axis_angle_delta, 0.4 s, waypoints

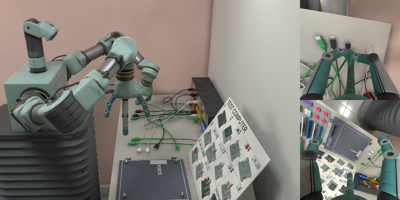R 389 -271 304, 0 0 -100, 0 100 0, 142, tips 0 -82 147, 71 41 147, -71 41 147. L 427 371 75, -24 37 -90, -50 74 44, 5, tips 0 6 142, 13 -2 144, -11 -3 144. Base. Camera 446 -1233 805, 2 91 -41, 100 -2 0

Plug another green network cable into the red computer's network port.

right position: 0.0 0.0 0.0
left position: 5.1 3.9 0.0; rotation: 0.06 0.01 -1.00 33.1; gripper: 1.0; thumb: 0.0 -1.2 -0.8; index: -2.8 1.0 -1.9; middle: 2.5 1.2 -1.8
base: 0.0 0.0 -0.1
